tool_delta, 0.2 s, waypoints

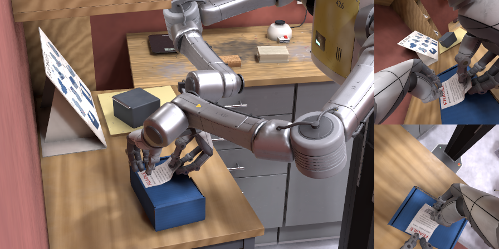R -35 813 1291, -67 71 -22, 67 71 22, 0, tips 17 43 134, 25 55 135, 6 56 134, -12 51 131. L -109 804 1265, -7 99 12, 50 14 -85, 4, tips 17 -40 134, 25 -61 135, 6 -61 135, -11 -61 131. Base. Camera 911, 0 47 88, 100 1 0

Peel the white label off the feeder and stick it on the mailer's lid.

R500500500t496511496i498493497m500496498r500500500 L501499509500500500501t500500500i500500500m500500500r500500500 B500500500
